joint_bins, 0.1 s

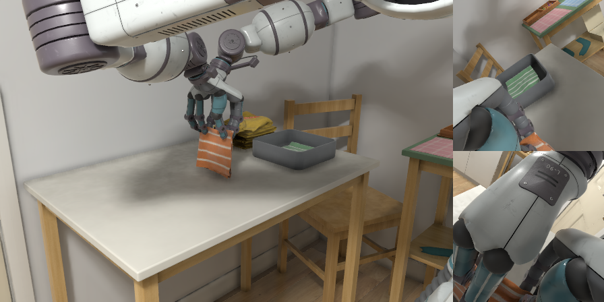R joints 99 46 -104 96 109 -41 -45, 673 -108 141, 0 0 -100, 15 99 0, 0, tips 23 51 152, 30 70 154, 6 69 152. L joints 88 30 -91 100 93 -51 -36, 589 -98 141, 1 -1 -100, 15 99 0, 0, tips 21 -50 152, 30 -70 154, 6 -70 153. Torso joints 526. Camera -117 753 439, 61 -73 -30, -77 -64 0

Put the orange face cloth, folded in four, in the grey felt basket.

129 130 128 129 129 127 128 0 128 128 128 128 128 128 128 128 128 130 127 126 128 129 129 129 0 128 128 128 128 128 128 128 128 128 129
